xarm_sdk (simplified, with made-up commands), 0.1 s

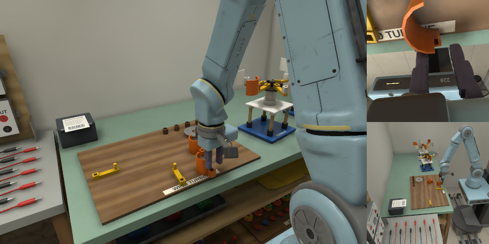R 389 -14 57, 1 0 -100, 11 -99 0, 26. Base. Camera -38 291 417, 80 -43 -42, -48 -87 -3
arm.set_servo_cartesian([389.3, -13.7, 56.6, 179.8, -0.4, 6.0])
arm.set_gripper_position(305)
base.move(0.0, 0.0, 0.0)

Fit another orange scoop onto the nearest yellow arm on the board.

arm.set_servo_cartesian([389.3, -14.7, 34.6, 179.6, -0.5, 5.9])
base.move(0.1, -0.2, 0.0)
